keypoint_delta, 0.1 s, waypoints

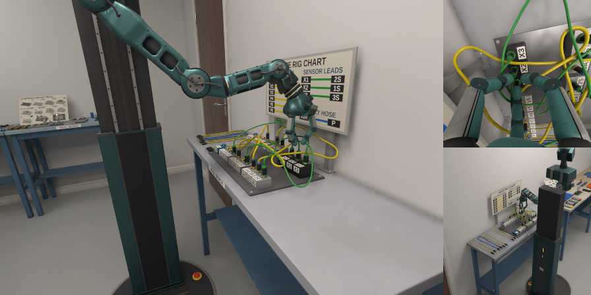R 250 226 754, 2 100 2, -93 2 36, 17, tips 0 -17 152, 14 8 152, -14 8 152. Base. Camera 1230, -2 30 95, 100 6 0

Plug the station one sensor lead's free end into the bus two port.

R490463491504500498496500501t500499500i501500500m499501500 B500500500
